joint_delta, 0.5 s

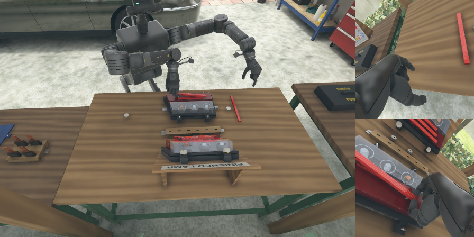R joints 123 10 -101 112 81 -100 133, 440 -3 85, 1 2 -100, 83 -55 0, 2, tips 19 34 107, 18 57 108, 7 45 63, -10 43 55, -22 42 51. L joints 128 72 -118 88 88 -53 18, 573 463 73, 0 0 -100, -100 -1 0, 47, tips 15 -5 125, 15 -89 126, 6 -43 74, -10 -40 66, -21 -39 60. Torso joints 175. Base. Camera 1078 -396 783, -54 34 -77, 54 84 -1

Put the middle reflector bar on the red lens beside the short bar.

R504471474501475481499499t502518489i504482487m500500501r500500500l500500500 Lt500500500i500500500m500500500r500500500l500500500 B500500500
